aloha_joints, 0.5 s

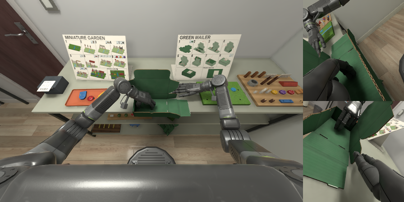R joints 28 24 -4 76 71 -89 -73, 488 -237 800, 5 19 -98, 24 95 20, 30, tips 56 104 74, 26 144 97, 4 153 102, -18 145 97, -40 123 85. L joints 36 25 -44 100 67 -79 -43, 397 38 817, 1 0 -100, 1 100 0, 62, tips 15 -8 124, 23 -86 125, 6 -85 125, -10 -41 66, -21 -39 60. Torso joints 304. Base. Head 0 55. Camera 76 0 1382, 55 0 -84, 0 -100 0
[0.623, 0.431, -0.771, 1.745, 1.161, -1.377, -0.748, 0.65, 0.015, -0.008, 0.124, 0.023, -0.086, 0.125, 0.006, -0.085, 0.125, -0.010, -0.041, 0.066, -0.021, -0.039, 0.060, 0.492, 0.424, -0.064, 1.330, 1.238, -1.559, -1.277, 0.31, 0.056, 0.104, 0.074, 0.026, 0.144, 0.097, 0.004, 0.153, 0.102, -0.018, 0.145, 0.097, -0.040, 0.123, 0.085, 0.304, 0.000, 0.000, 0.000, -0.001, 0.960]

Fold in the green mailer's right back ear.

[0.618, 0.426, -0.788, 1.721, 1.142, -1.377, -0.756, 0.73, 0.014, -0.005, 0.124, 0.024, -0.086, 0.125, 0.005, -0.095, 0.127, -0.010, -0.041, 0.065, -0.021, -0.039, 0.060, 0.406, 0.497, -0.142, 1.680, 1.120, -1.674, -1.012, 0.31, 0.056, 0.104, 0.075, 0.027, 0.142, 0.097, 0.004, 0.153, 0.102, -0.018, 0.144, 0.098, -0.040, 0.122, 0.086, 0.303, 0.000, 0.000, 0.000, 0.000, 0.959]
